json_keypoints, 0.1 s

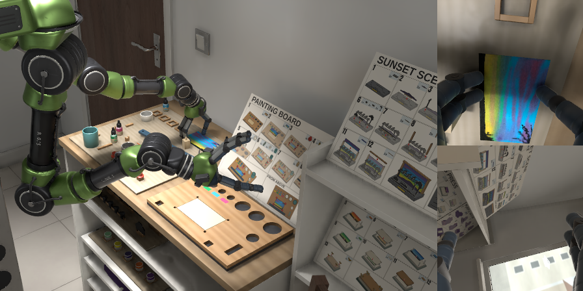R 397 -549 1196, 68 -69 24, -17 17 97, 126, tips 0 -75 146, 12 74 147, -12 74 147. L 752 135 842, -1 0 -100, 100 1 -1, 61, tips 0 39 141, 12 -39 143, -12 -39 143. Base. Camera -429 -1413 1952, 55 66 -51, 77 -64 1
{"right": {"points": [316.2, -465.9, 1167.0, 409.9, -561.9, 1125.3, 385.0, -536.7, 1267.0], "thumb": [0.0, -74.9, 145.6], "index": [11.5, 73.7, 146.7], "middle": [-11.5, 73.7, 146.7]}, "left": {"points": [753.2, 135.2, 961.5, 793.0, 135.0, 841.3, 711.9, 134.5, 841.8], "thumb": [0.0, 39.4, 141.1], "index": [11.5, -38.8, 142.5], "middle": [-11.5, -38.9, 142.6]}, "base": [0.0, 0.0, 0.000]}

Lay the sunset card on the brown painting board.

{"right": {"points": [316.3, -466.0, 1166.8, 410.0, -562.0, 1125.2, 385.0, -536.7, 1266.9], "thumb": [0.0, -74.8, 145.6], "index": [11.5, 73.6, 146.8], "middle": [-11.5, 73.6, 146.8]}, "left": {"points": [752.6, 135.5, 967.3, 790.6, 135.3, 847.1, 712.9, 134.8, 847.6], "thumb": [0.0, 37.1, 140.6], "index": [11.5, -38.1, 143.0], "middle": [-11.5, -37.9, 143.0]}, "base": [-0.1, 0.0, 0.000]}
